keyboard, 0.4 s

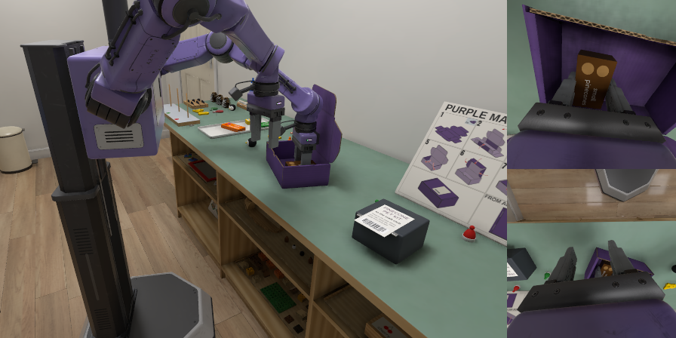R 33 292 832, 0 100 0, -65 0 76, 60. L 163 433 973, 0 100 0, -18 0 98, 54. Base. Camera 1274, 1 42 91, 100 -1 0

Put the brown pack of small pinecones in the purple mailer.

L> f6 z15
